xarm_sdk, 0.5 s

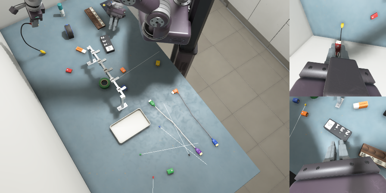R 302 5 67, 19 62 -76, 95 -30 0, 14. L 645 181 281, 31 -1 -95, -49 86 -16, 19. Base. Camera 108 954 1292, -2 -40 -92, -100 -7 5
right.set_servo_cartesian([302.4, 5.5, 66.9, -179.9, -40.2, 72.4])
right.set_gripper_position(131)
left.set_servo_cartesian([645.1, 181.1, 280.7, -170.2, 15.2, -147.5])
left.set_gripper_position(169)
base.move(0.0, 0.0, 0.0)

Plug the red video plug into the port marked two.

right.set_servo_cartesian([302.0, 5.3, 67.0, -179.9, -40.2, 72.5])
left.set_servo_cartesian([642.7, 181.6, 280.7, -171.2, 15.2, -149.8])
left.set_gripper_position(0)
